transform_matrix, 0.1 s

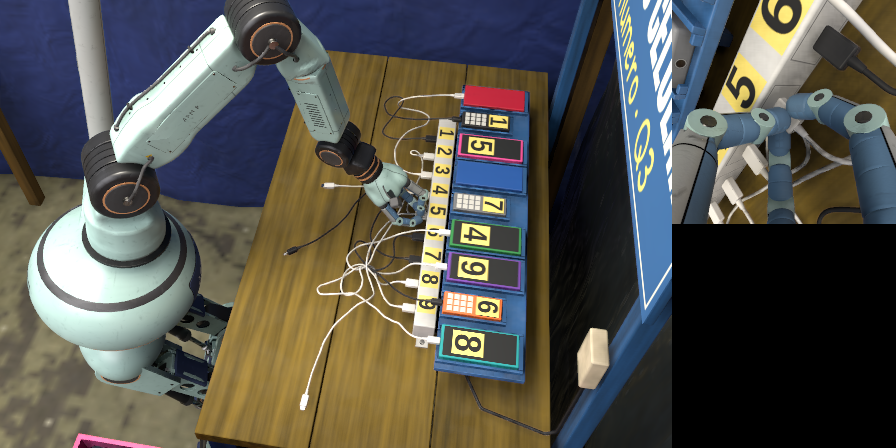R 530 31 30, 65 -22 -72, -69 22 -69, 4, tips 0 -3 139, 13 3 144, -13 3 144. Base. Camera 223 -912 1232, 8 61 -78, 99 -15 -1
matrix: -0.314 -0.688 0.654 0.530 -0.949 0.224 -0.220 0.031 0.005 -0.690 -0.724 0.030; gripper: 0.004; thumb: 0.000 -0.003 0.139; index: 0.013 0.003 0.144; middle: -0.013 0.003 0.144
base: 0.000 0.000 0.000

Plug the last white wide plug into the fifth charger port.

matrix: -0.314 -0.685 0.657 0.531 -0.949 0.224 -0.221 0.031 0.004 -0.693 -0.721 0.029; gripper: 0.000; thumb: 0.000 -0.001 0.139; index: -0.001 -0.002 0.136; middle: 0.002 -0.002 0.136
